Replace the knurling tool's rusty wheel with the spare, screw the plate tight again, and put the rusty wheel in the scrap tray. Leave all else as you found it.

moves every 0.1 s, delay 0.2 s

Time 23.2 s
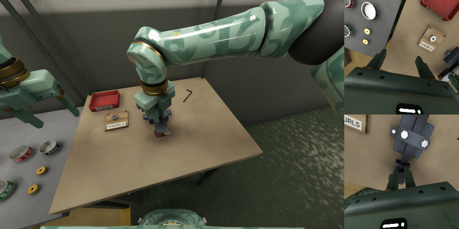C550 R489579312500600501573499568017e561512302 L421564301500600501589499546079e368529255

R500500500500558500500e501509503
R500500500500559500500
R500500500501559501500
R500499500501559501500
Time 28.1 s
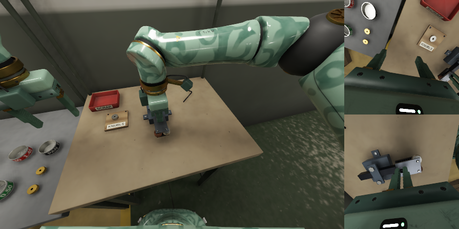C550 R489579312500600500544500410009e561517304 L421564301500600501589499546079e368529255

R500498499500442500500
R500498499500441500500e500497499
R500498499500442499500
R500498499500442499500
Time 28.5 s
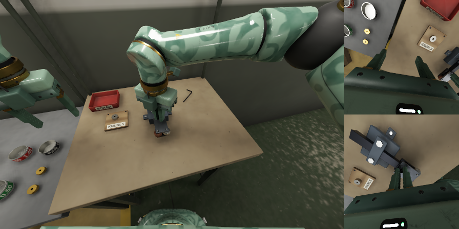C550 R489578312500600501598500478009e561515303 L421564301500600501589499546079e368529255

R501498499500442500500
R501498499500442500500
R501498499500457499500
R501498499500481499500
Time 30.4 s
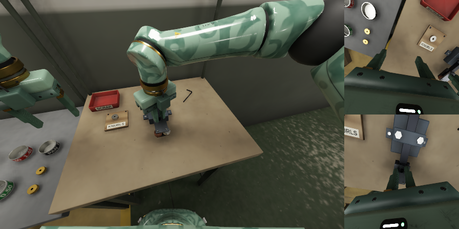C550 R489578312500600501588500547017e561513302 L421564301500600501589499546079e368529255

R501499500500559500500
R501500499500559500500
R500500499500558500500
R500499500501558500500
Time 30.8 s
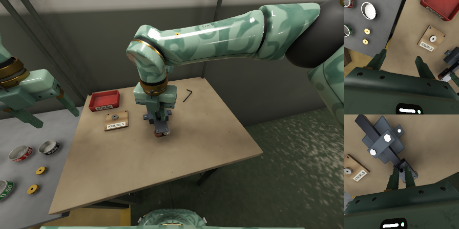C550 R489578312500600500592500461017e561514303 L421564301500600501589499546079e368529255

R500499500501558500500
R500500500500558501500
R500500500500559501500e502511503
R500500499500559500500
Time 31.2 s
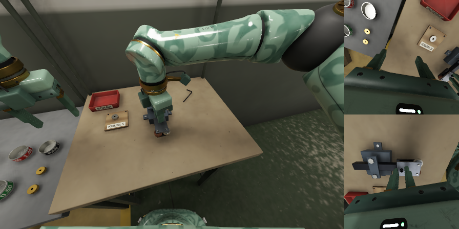C550 R489578312500600500528500404017e561516303 L421564301500600501589499546079e368529255

R500500499500559500500
R500499500501559500500
R501499500501558500500
R500500499500558500500
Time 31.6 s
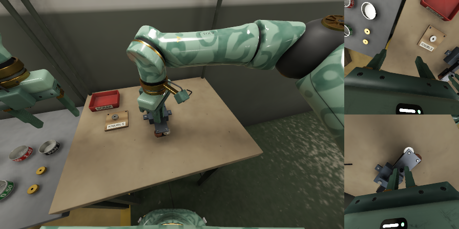C550 R489578312500600500442500419017e562521304 L421564301500600501589499546079e368529255

R500500499500558500500
R500500499500558500500
R500500500500559500500e500513502
R500500500500559500500
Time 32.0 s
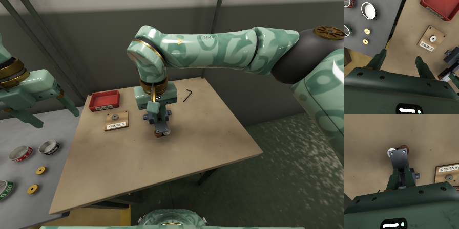C550 R489578312500600500400500493017e562524305 L421564301500600501589499546079e368529255

R500500499501558500500
R500500499501558500500
R500499499500559500500
R500500499500558500500
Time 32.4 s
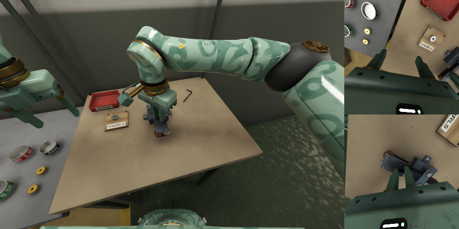C550 R489578313499600501432499574017e562530306 L421564301500600501589499546079e368529255

R500500500500558500500
R500499500500556500500e498516501
R501500499500536500500
R501500499500513500483
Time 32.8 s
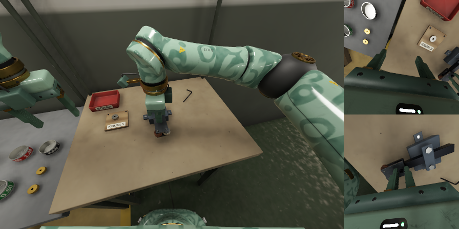C550 R489578313500600500513500599017e561536306 L421564301500600501589499546079e368529255

hold
hold
hold
R500499500500497500500
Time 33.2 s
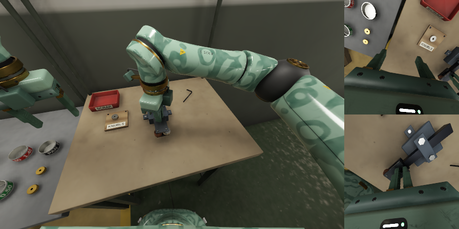C550 R489578312500600500525500597009e561537306 L421564301500600501589499546079e368529255

R500499500500477500500
R500499500500455500500
R500499500500444500500
R500499500500442500500
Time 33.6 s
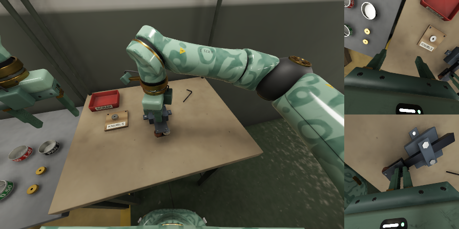C550 R489578312500600500490500600009e561534306 L421564301500600501589499546079e368529255

R500499500500442500500
R500499500500442500500
R500499500500441500500
R500499500501441500500
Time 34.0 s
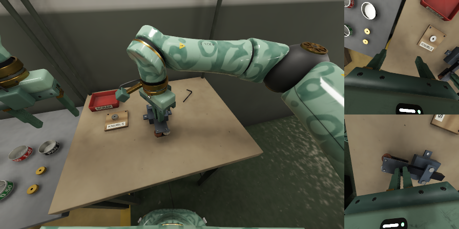C550 R489578312500600500417500555009e562528306 L421564301500600501589499546079e368529255

R500499500501442500500e500490498
R500499500500441500500
R500499500500441500500
R500499500500442500500
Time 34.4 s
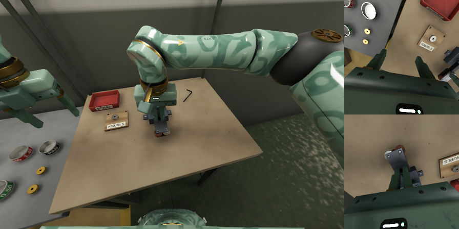C550 R489579312500600500405500469009e562524305 L421564301500600501589499546079e368529255

R500499500500442500500
R500499500500442500500
R500499500500441500500e498495499
R500499500500442500500
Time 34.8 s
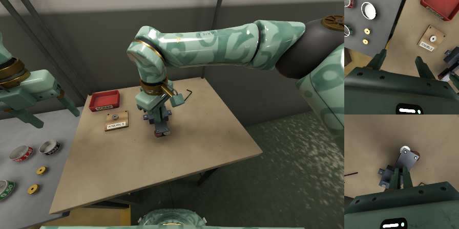C550 R489579312500600500464500407009e561519304 L421564301500600501589499546079e368529255

R500499499500442500500
R500499499500441500500
R500499499500441500500
R500499499500442500500
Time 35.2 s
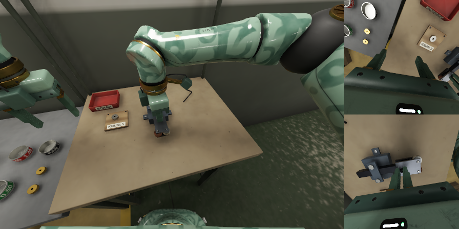C550 R489578312500600500550500414009e561516303 L421564301500600501589499546079e368529255

R500498499500442500500
R500498499500442500500
R500498499500441500500
R500498499500441499500
